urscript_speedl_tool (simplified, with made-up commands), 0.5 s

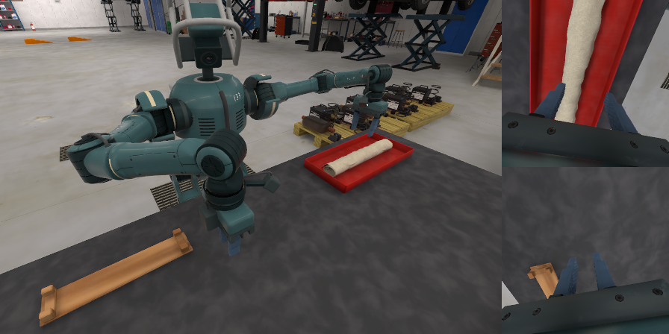R -41 387 290, 0 100 0, 54 0 -84, 26. L 441 394 826, 0 100 0, -55 0 83, 64. Base. Camera 525, 0 57 82, 100 -1 0

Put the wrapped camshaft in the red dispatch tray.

right: speedl(in_tool([0.000, 0.000, 0.000, 0.00, 0.00, 0.00]), a=5)
right: rq_move(195)
left: speedl(in_tool([-0.002, 0.000, 0.002, 0.00, 0.00, 0.00]), a=5)
left: rq_move(107)
set_base([0.000, 0.000, 0.000])
